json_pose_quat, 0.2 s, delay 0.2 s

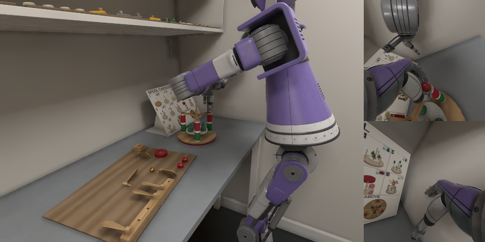R 490 -400 172, 27 -32 -91, 59 -69 42, 96, tips 15 -12 123, 21 106 124, 4 106 125, -13 107 122. L 383 -166 155, 2 -2 -100, -42 91 -2, 29, tips 16 -25 124, 24 -69 125, 6 -69 125, -10 -41 60. Base. Camera -135 899 501, 53 -78 -33, -84 -54 -4
{"right": {"position": [0.490, -0.400, 0.172], "rotation": [0.202, 0.917, 0.336, 0.072], "gripper": 0.096, "thumb": [0.015, -0.012, 0.123], "index": [0.021, 0.106, 0.124], "middle": [0.004, 0.106, 0.125], "ring": [-0.013, 0.107, 0.122]}, "left": {"position": [0.383, -0.166, 0.155], "rotation": [0.006, -0.216, 0.976, -0.011], "gripper": 0.029, "thumb": [0.016, -0.025, 0.124], "index": [0.024, -0.069, 0.125], "middle": [0.006, -0.069, 0.125], "ring": [-0.010, -0.041, 0.060]}, "base": [0.000, 0.000, 0.000]}

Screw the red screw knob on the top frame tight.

{"left": {"position": [0.384, -0.167, 0.156], "rotation": [0.000, -0.505, 0.863, -0.015], "gripper": 0.030, "thumb": [0.015, -0.024, 0.124], "ring": [-0.010, -0.040, 0.065]}}
